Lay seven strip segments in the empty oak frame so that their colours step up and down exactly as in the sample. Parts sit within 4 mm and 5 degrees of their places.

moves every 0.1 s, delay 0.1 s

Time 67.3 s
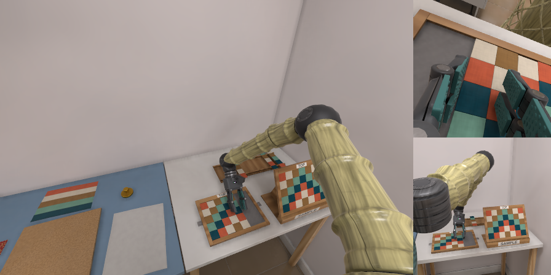C534 R542689380519564426406491468045e585563363

R502484504500502501500e508491497
R504479509501505500500e512489496
R510479518502513500500e521489493
R515484527504521500500e529494491
R520491534505529500500e535502490
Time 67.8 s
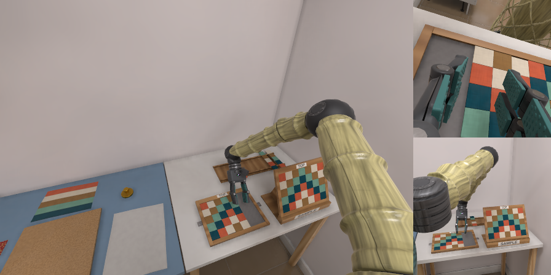C534 R545680386508566426402491481045e591558361

R522496539505534499500e536506489
R522499540506536498500e536506488
R522500540506536498500
R523501540505536497500
R523501540505536497500
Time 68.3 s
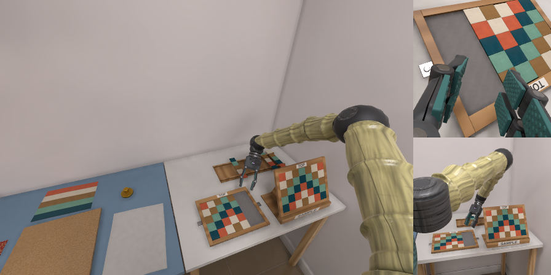C534 R557678408467574441410493543045e609560355

R524501540504537496500
R525500540503537496500
R526500540503537496500e522500489
R527500539502536496500e520501490
R528500539501536496500
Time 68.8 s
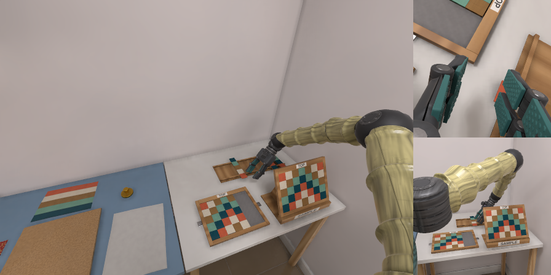C534 R571679430443579477457495590045e621560349

R530500539501537497500
R531500538501537497500
R534500537500536497500
R535500537499536498500
R536500536500537499500
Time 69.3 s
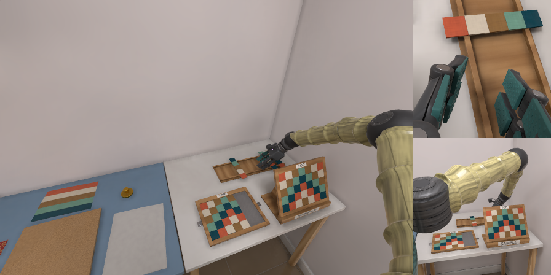C534 R588678451445582515523498597045e626559346

R538500535500537499500e499497500
R540499534500536499500e494497503
R540499533500536499500e487497508
R539499533500536499500e482498510
R534500528500532500500e480501511
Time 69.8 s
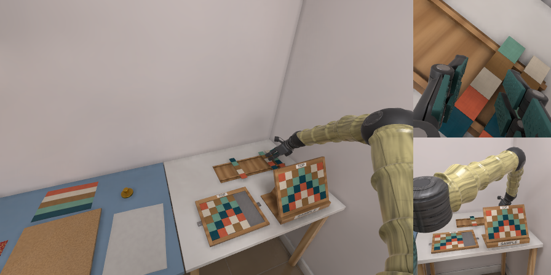C534 R610679470466583544579500561045e623558347

R528500522501526500500
R518500513501517499500
R508500507500508499500
R503500502500503499500
hold
